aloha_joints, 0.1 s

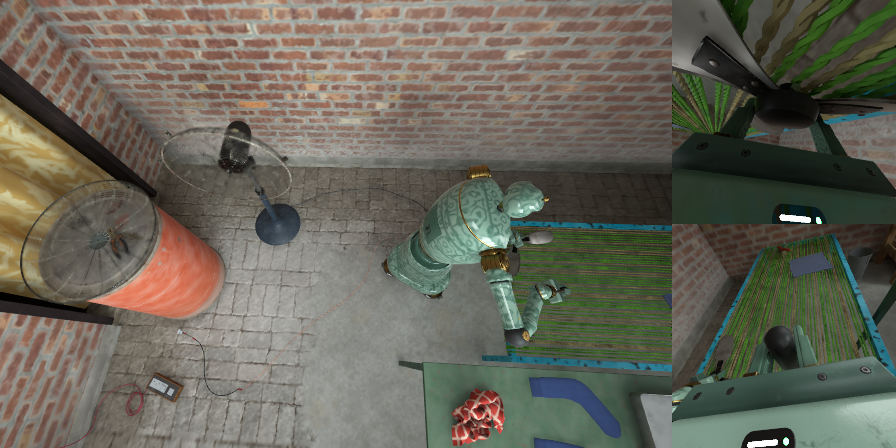R joints 65 84 -71 135 13 -49 -84, 563 -311 803, 89 16 -42, 18 -98 1, 26. L joints 38 -3 -41 58 -13 -66 92, 601 96 453, 61 22 -76, -33 94 0, 72. Torso joints 134. Base. Camera -529 -643 2359, -5 40 -91, 100 3 -4
[0.655, -0.044, -0.712, 1.021, -0.225, -1.152, 1.613, 0.66, 1.143, 1.464, -1.241, 2.363, 0.226, -0.855, -1.467, 0.24, 0.134, 0.000, 0.000, 0.000]

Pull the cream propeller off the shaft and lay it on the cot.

[0.653, -0.042, -0.712, 1.021, -0.219, -1.141, 1.612, 0.86, 1.144, 1.465, -1.240, 2.364, 0.229, -0.855, -1.468, 0.00, 0.133, 0.000, 0.000, -0.001]
